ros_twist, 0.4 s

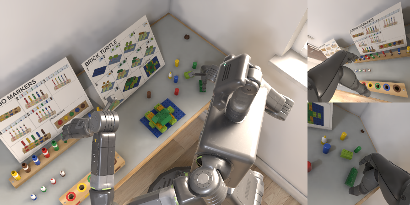R 128 -463 55, 0 0 -100, 32 -95 0, 54, tips 15 0 125, 15 93 126, 7 44 74, -10 40 66, -21 39 60. L 468 136 336, 0 0 -100, -100 0 0, 96, tips 15 12 123, 21 -106 124, 4 -106 125, -13 -107 122, -28 -104 102. Base. Camera 92 596 1455, 14 -51 -85, -95 -32 4

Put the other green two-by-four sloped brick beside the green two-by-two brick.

right_twist: {linear: {x: -0.002, y: -0.002, z: -0.068}, angular: {x: 0.00, y: 0.00, z: 0.00}}
right_gripper: {position: 0.044}
right_thumb: {thumb_x: 0.000, thumb_y: 0.009, thumb_z: 0.000}
right_index: {index_x: 0.000, index_y: -0.009, index_z: 0.000}
right_middle: {middle_x: 0.000, middle_y: 0.000, middle_z: 0.000}
right_ring: {ring_x: 0.000, ring_y: 0.000, ring_z: 0.000}
right_little: {little_x: 0.000, little_y: 0.000, little_z: 0.000}
left_twist: {linear: {x: 0.000, y: 0.000, z: 0.000}, angular: {x: 0.00, y: 0.00, z: 0.00}}
left_gripper: {position: 0.096}
left_thumb: {thumb_x: 0.000, thumb_y: 0.000, thumb_z: 0.000}
left_index: {index_x: 0.000, index_y: 0.000, index_z: 0.000}
left_middle: {middle_x: 0.000, middle_y: 0.000, middle_z: 0.000}
left_ring: {ring_x: 0.000, ring_y: 0.000, ring_z: 0.000}
left_little: {little_x: 0.000, little_y: 0.000, little_z: 0.000}
cmd_vel: {linear: {x: 0.000, y: 0.000}, angular: {z: 0.000}}
